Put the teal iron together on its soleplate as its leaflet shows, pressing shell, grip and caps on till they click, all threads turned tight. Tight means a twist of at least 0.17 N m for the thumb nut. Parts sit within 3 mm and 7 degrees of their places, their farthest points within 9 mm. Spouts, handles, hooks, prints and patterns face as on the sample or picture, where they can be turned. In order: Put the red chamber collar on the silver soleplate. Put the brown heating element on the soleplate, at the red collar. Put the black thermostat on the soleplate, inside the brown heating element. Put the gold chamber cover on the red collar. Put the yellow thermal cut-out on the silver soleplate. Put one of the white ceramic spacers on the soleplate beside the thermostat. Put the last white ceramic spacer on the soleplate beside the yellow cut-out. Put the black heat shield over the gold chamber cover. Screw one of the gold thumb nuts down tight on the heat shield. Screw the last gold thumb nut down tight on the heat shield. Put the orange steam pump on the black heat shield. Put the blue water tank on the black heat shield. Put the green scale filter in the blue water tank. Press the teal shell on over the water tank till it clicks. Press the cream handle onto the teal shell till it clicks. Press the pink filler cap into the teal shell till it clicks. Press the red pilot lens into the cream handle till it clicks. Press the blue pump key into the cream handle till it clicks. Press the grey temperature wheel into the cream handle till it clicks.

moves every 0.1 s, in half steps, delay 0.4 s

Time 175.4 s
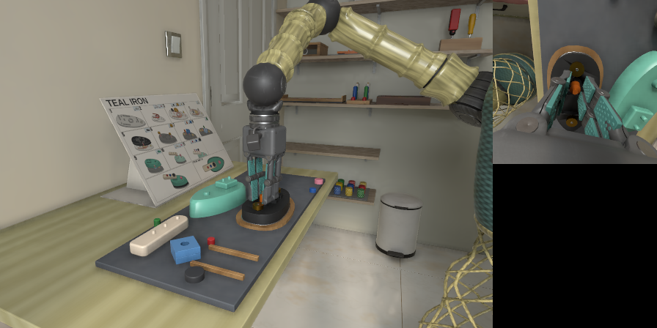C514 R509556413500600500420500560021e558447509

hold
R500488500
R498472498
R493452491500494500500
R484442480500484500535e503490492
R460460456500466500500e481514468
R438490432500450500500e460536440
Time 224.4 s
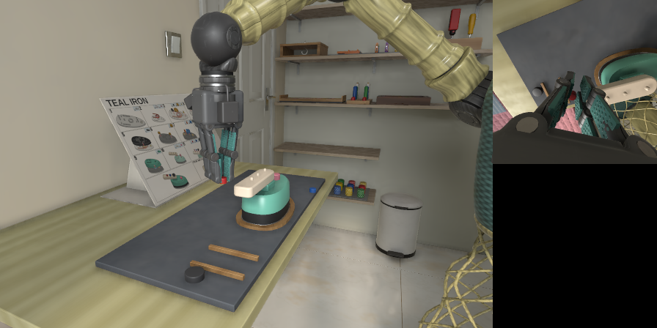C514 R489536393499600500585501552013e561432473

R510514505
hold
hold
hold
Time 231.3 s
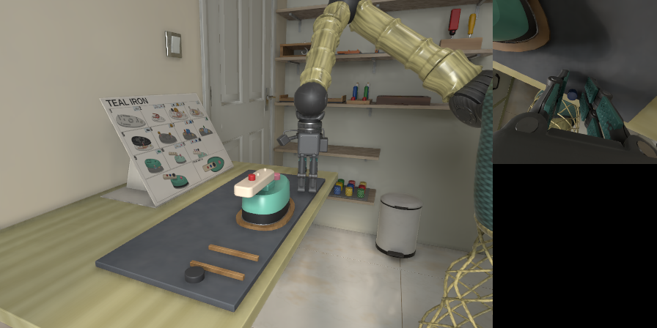C514 R542566455500600500522500597030e584435540

R500500500
hold
hold
hold
hold
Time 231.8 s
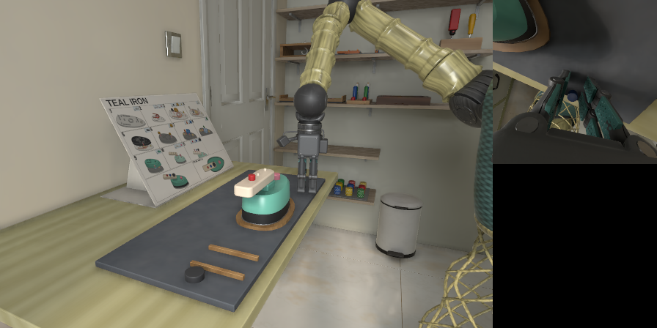C514 R542567455500600500522500597027e584435540

hold
R500486498e507500507
R498468496500498500500e515494510
R489446485500488500500e516488506
R479428468500478500500e511486495
R465428446500464500500e490490477
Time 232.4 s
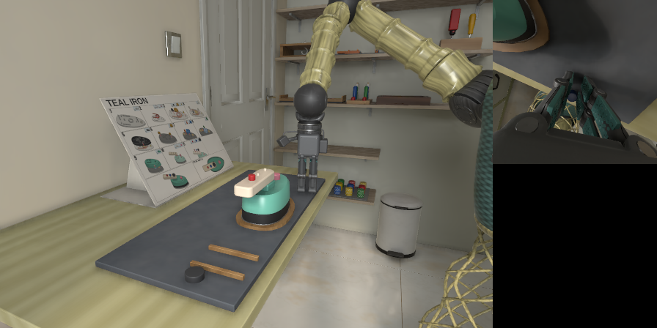C514 R542567455500600500522500597017e584435540

R453438431500450500500e470498461
R444450420500442500500e457506451
R440456416500440500500e449512445
R442458416498438500500e449514443
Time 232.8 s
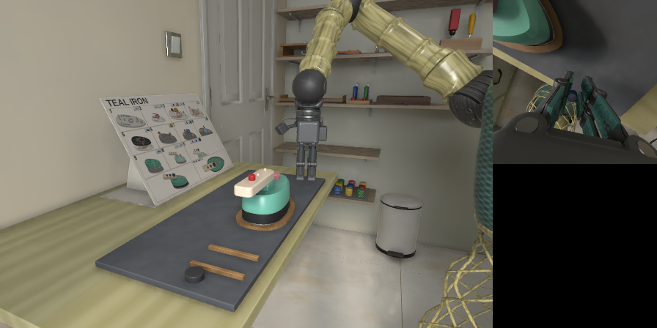C514 R540555452500600500514500599017e587433541

R442460414498438502500e451516443
R442460414498438502500e452518441
R440462416500438502500e452520437
R440468416500438502500
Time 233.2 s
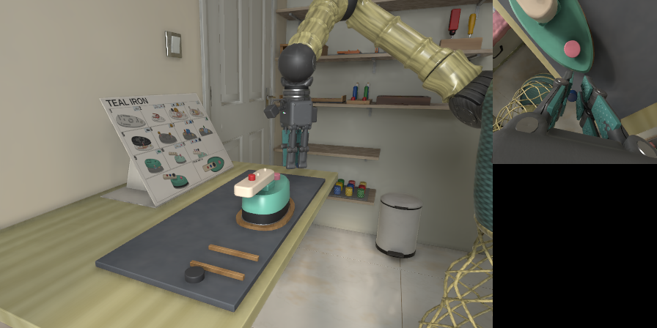C514 R528543436500600501473499596017e579433530

R444480420498442500500
R456504437498454500500
R470526459500468502500
R486528479500484502500e479524484
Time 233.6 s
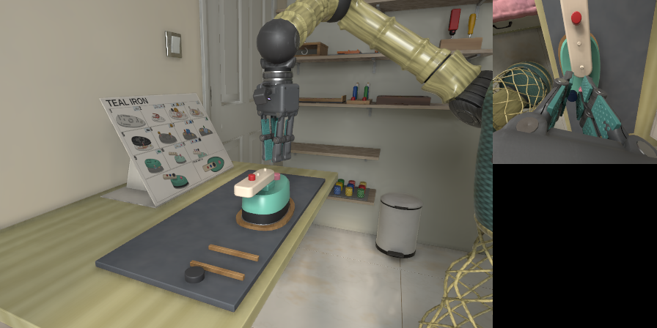C514 R517535419500600500436500577017e568437517

R497520494498494502500
R500510500
hold
hold
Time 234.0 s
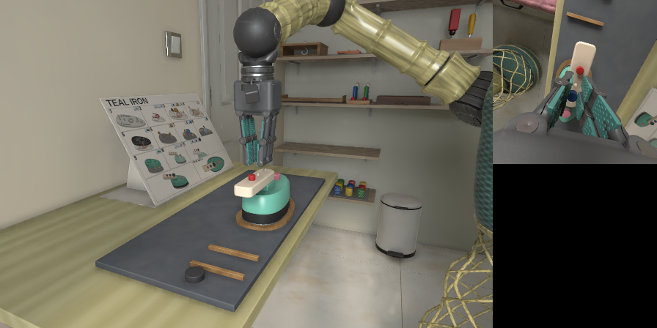C514 R505534403501600501410500544017e559443504

R500502500
R500504502
R500508502
R500510500
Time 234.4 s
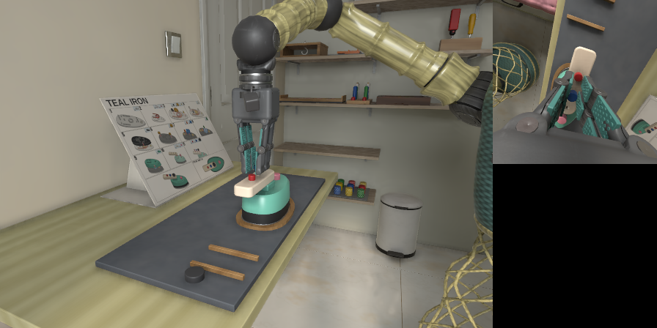C514 R504537402500600500409500542017e558445504

R502512500
R502512502
R504514504
R505516507
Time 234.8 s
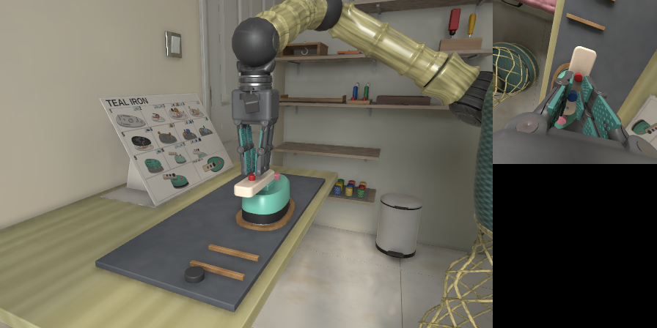C514 R504538403500600500409500542017e557445504

R505518507
hold
R503516506
hold
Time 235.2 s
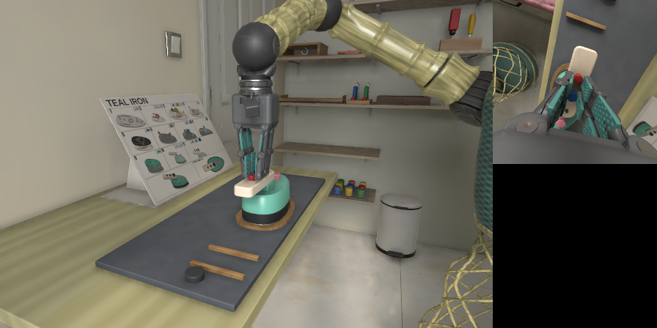C514 R504539403499600499409500542017e557445504

hold
R504510504
R502506502
R502504502
R500502500
R500500500
R502500500502500500510
R502500500502500500508
R500500500
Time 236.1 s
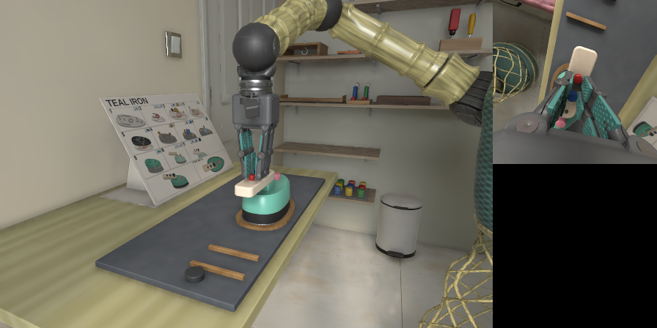C514 R504540403500600499409500542017e557445504

hold
R500500500
hold
hold
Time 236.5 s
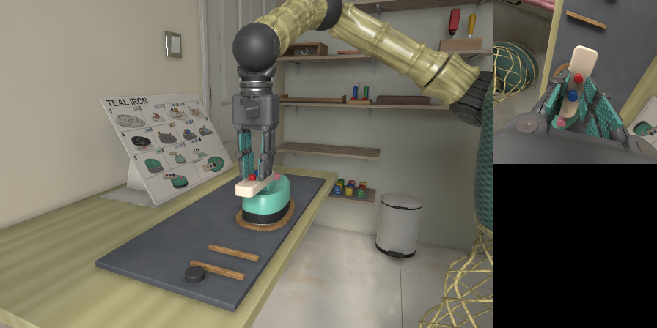C514 R505540403500600500409500542027e557445503

R500488500
R498478496500500500517e502498502
R488472477
R476474453
R465492430500500500500
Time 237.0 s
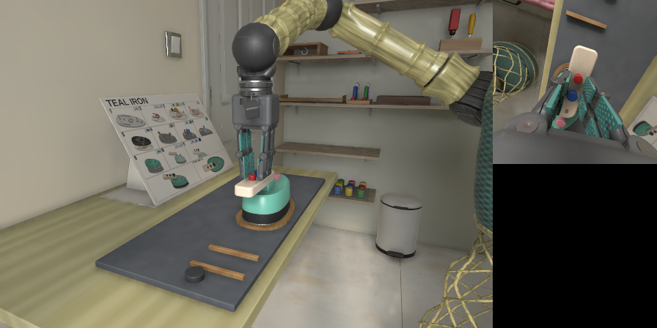C514 R504540403500600500409500542025e557445503

R456510417e470524419
R452522413e466534412
R452528413e471536409
R454528413e475538407
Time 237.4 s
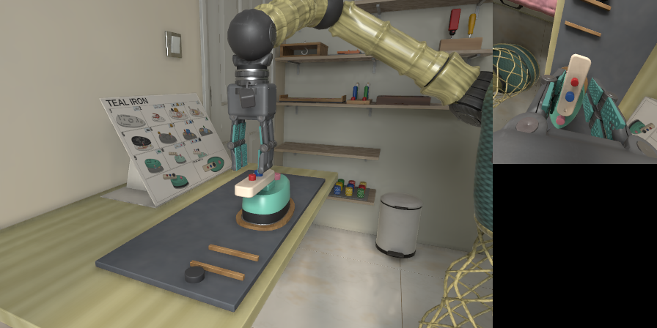C514 R502534398500600500409500542042e556444499

R454528413e477542407
R454532415e481546408
R456540417e485552408
R463556430e488556422
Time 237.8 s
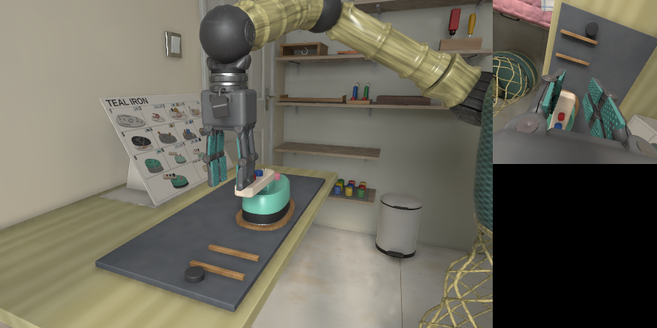C514 R492538379501600500409500542042e550451479

R473568447e488556441
R485566472
R495556491
R500536500
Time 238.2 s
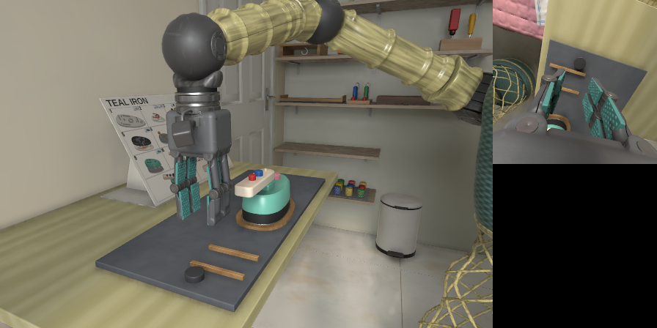C514 R482545361501600501409501542042e545461458

R500520500
hold
hold
hold
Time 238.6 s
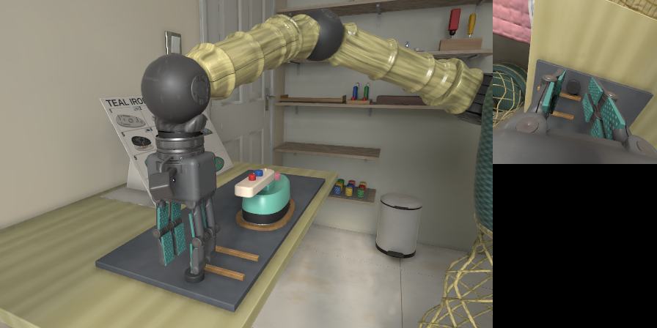C514 R477558354501600501409500542042e543471449

hold
R500506500
R500514502
R500518500
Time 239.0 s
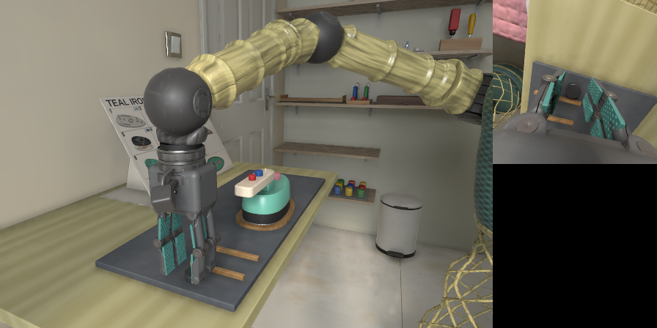C514 R478561354500600500409500542042e543472449

R498518500
R500516500
R500510500
R500504500
hold
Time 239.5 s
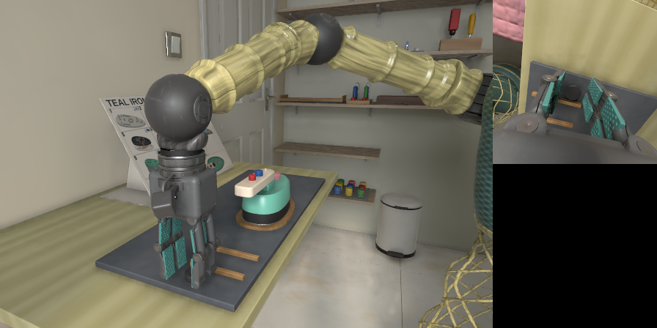C514 R477564354500600500409500542042e542473449

R502500500500500500477
hold
hold
hold
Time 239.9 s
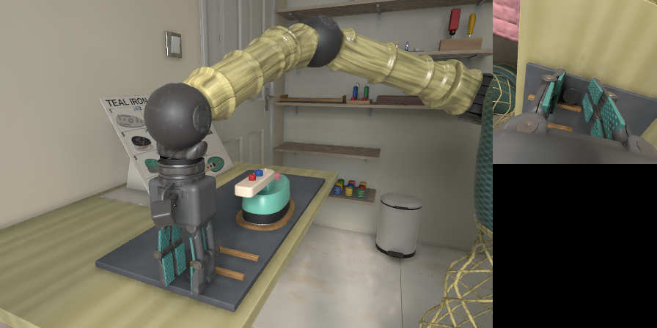C514 R477566354500600500409500542042e542474448

R500500500
hold
hold
R500488500e499500506
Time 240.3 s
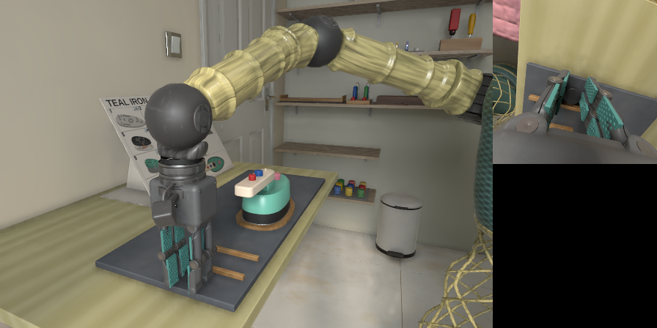C514 R477566354500600500409500542030e542474448

R500470500
R502446502
R504424502
R512412519e511452529
R522414540
R532432563
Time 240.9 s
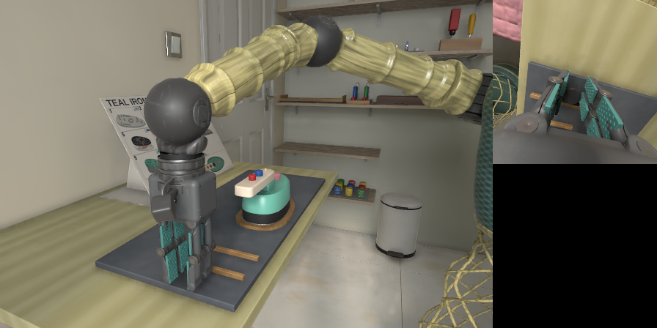C514 R477565354500600500409500542029e542474449

R542448579
R548462587e518452600
R547470591e518462602
R547476591e522466599
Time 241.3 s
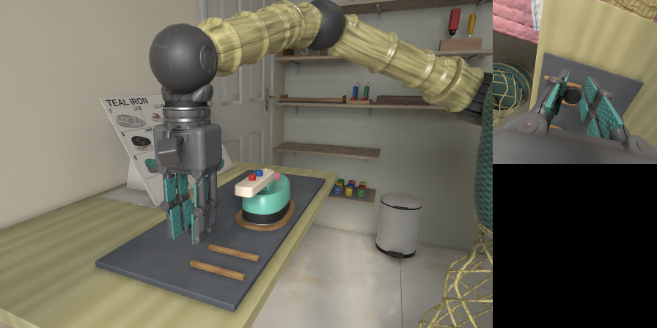C514 R479548357499600500409499542029e545463455

R549474591e529466595
R549474591e533468596
R549476593e535472594
R549486591e535480592
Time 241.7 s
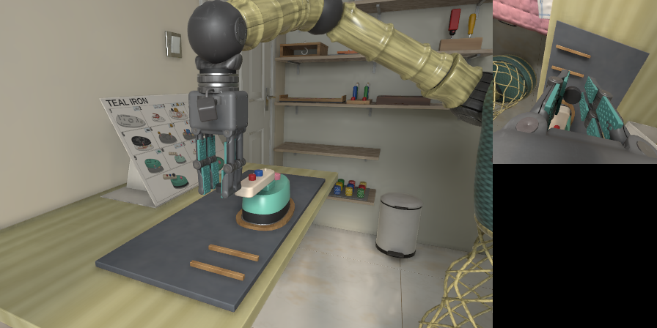C514 R490537376499600500409499542029e549451477

R548498585e534488586
R536516566e522500562
R520534540
R508534519
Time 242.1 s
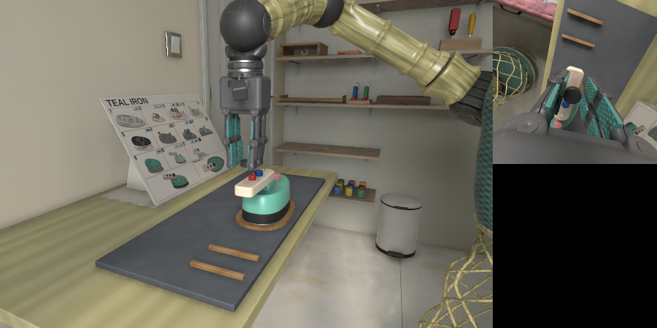C514 R499532393499600500409499542029e557444498

R504520504
R502506500
hold
hold
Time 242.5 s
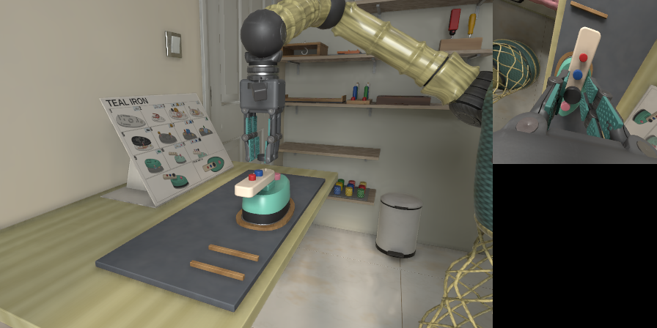C514 R508534410499600500409500542029e562443512

R500502502
R500504502
R498508502
R498512500
R500514500
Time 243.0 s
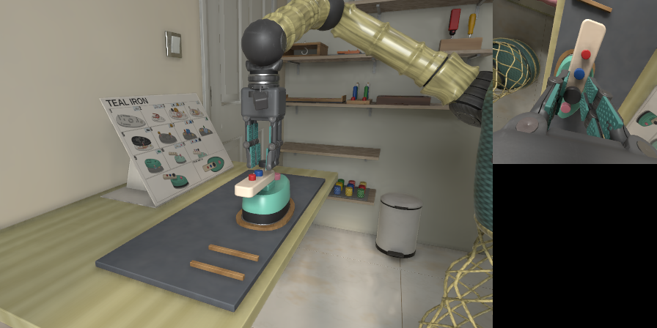C514 R509537411500600500409500542029e561443512

R502514500
R502516502
R502518502
R502520502
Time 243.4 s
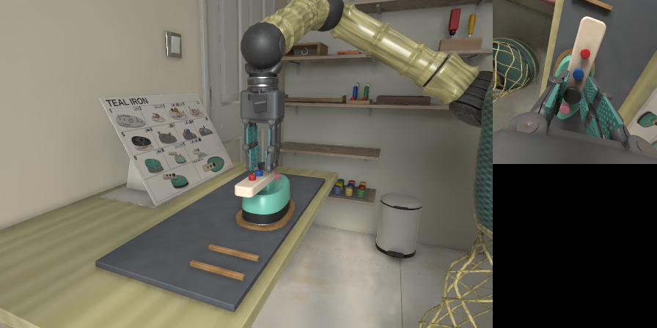C514 R508538412500600500409500542029e561444512

hold
hold
R500512502
R500506500e496508504
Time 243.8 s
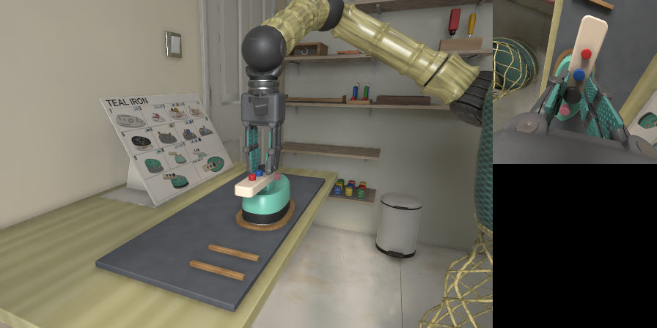C514 R509539411499600500409499542029e561444512

R500504500
R500500500
hold
R500500500500500500510
R500500500500500500507
hold
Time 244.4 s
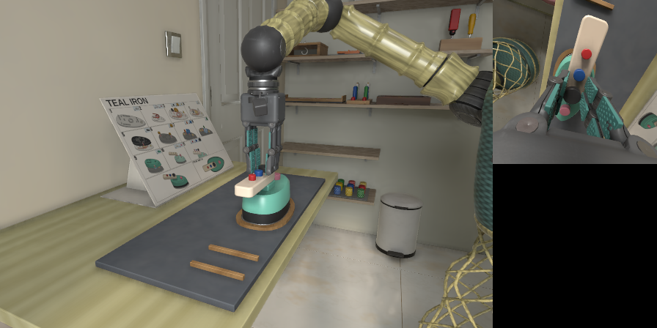C514 R509539411500600500409500542029e561445513

hold
hold
hold
R500488500
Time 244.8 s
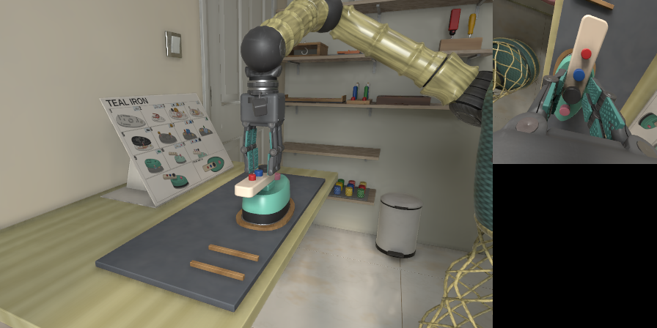C514 R508540412500600500409500542036e561445513

R500472498500500500540
R500446498500500500540
R500426498500500500540e518476506
R500406500500500500528e521472506
R500402500e524468502
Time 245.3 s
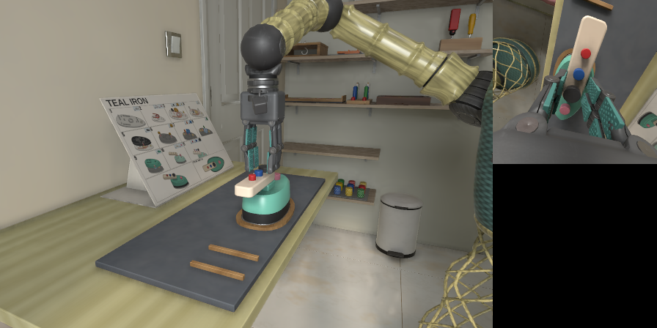C514 R508538412500600500409500542037e561444513

R502412498e522472500
R502432498
R500458500
R498478500
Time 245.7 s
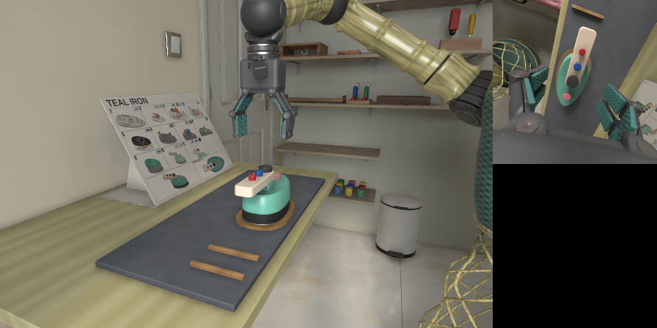C514 R508520412500600500409500542090e565439514

hold
R500498498
hold
hold
